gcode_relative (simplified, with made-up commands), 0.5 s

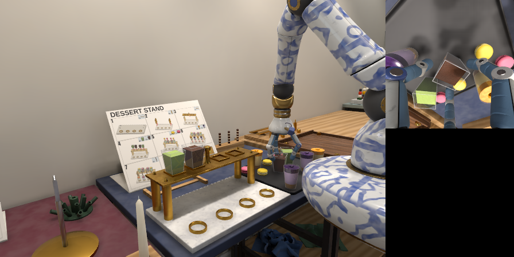R 409 -77 68, 0 0 -100, 91 42 0, 67, tips 0 -42 147, 36 21 146, -36 21 146. Base. Camera -152 753 399, 78 -58 -22, -61 -79 -4

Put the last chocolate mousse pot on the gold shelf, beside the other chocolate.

G91 G1 X-4.4 Y-2.4 Z0.5 A0.0 B0.0 C0.0 S46.6
M100 (thumb) 0.0 8.6 0.3
M100 (index) -7.2 -3.9 0.0
M100 (middle) 7.0 -3.5 0.0
